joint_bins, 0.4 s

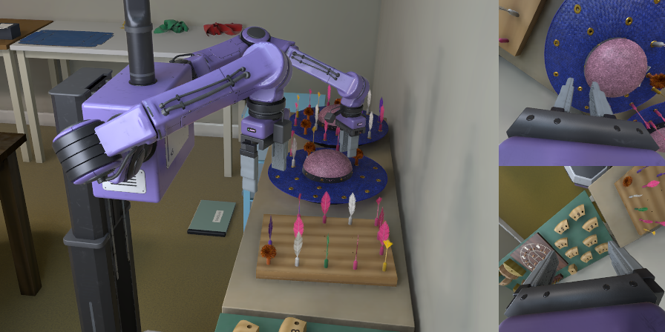R joints 163 65 46 108 73 134 -171, 403 -331 439, 0 0 -100, 39 92 0, 94. L joints 112 56 53 83 -50 -87 82, 559 383 167, 0 1 -100, -57 82 0, 32. Torso joints 756. Base. Camera 547 -1324 965, -15 88 -45, 98 17 0

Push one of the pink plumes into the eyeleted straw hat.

128 128 128 128 128 128 128 255 130 110 133 163 122 135 144 86 128 128 128 128
